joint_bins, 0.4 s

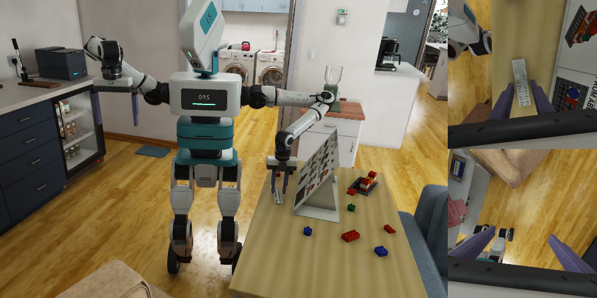R joints -21 135 40 97 -48 94 -147, 407 -303 394, 0 0 -100, 0 -100 0, 128. L joints -17 90 -12 135 -112 70 48, 263 352 34, 0 0 -100, 2 100 0, 40. Torso joints 348. Base. Camera 1542 114 812, -91 -1 -41, -3 100 3

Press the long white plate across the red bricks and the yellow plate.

128 128 128 128 128 128 128 255 128 99 132 123 113 149 117 71 128 128 128 128
